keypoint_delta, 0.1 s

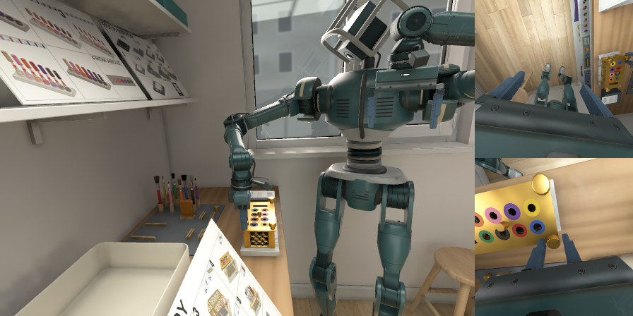R -2 401 730, 0 100 0, -7 0 -100, 33. L 377 85 579, 0 100 0, -84 0 54, 110. Base. Camera 517, -2 24 97, 100 6 0

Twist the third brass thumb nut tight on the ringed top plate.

R500500500476500496524500504 L500500500 B500500500
